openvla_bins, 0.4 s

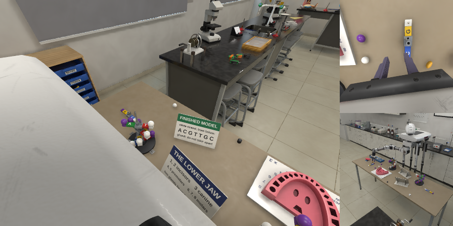R 696 484 319, 9 61 79, 82 41 -40, 40. Base. Head 44 43. Camera 661, 0 -73 -68

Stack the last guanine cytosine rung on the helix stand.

146 151 128 127 150 149 94 128 128 128 128 128
